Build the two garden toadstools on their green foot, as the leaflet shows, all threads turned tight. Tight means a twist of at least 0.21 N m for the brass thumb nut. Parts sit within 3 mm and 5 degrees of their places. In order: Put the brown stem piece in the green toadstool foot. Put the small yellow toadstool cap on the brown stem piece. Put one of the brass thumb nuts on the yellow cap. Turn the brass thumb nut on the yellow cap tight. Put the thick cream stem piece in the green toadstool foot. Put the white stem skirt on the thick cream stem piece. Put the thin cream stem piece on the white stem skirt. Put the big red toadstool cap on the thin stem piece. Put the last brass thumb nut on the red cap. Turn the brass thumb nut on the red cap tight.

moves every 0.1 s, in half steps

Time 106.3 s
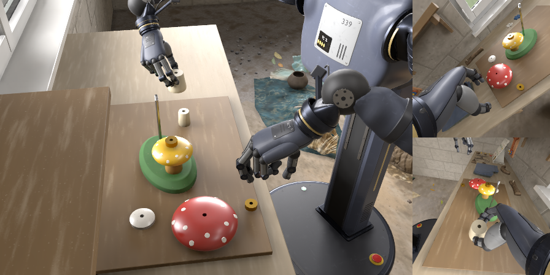C539 R476659510547588494487500401039t515521624i523574625m506575625r490543556l478542551e501604599 L527643396500600500600500499054t515488624i523419625m506419626r490460566l479461559e621619362

R488418442500524500500e487478485
R487422438500526500500
R485430432500526500500
R484436428500526500500
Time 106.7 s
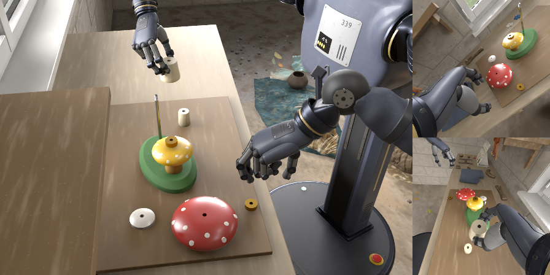C539 R473642497545588486468501405039t515521624i523574625m506575625r490543556l478542551e497599595 L527644395500600500600500499054t515488624i523419625m506419626r490460566l479461559e621620362

R482446419500526500500
R481458414498524501500
R482478416497522500500e471466446
R484494425499522498500
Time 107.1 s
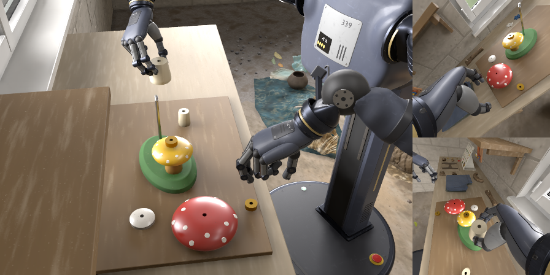C539 R469632476541588477450500413039t515521624i523574625m506575625r490543556l478542551e490592583 L527644395500600500600500499054t515488624i523419625m506419626r490460566l479461559e621619362

R488506442500518500500
R492510462498512501500
R497508484
hold
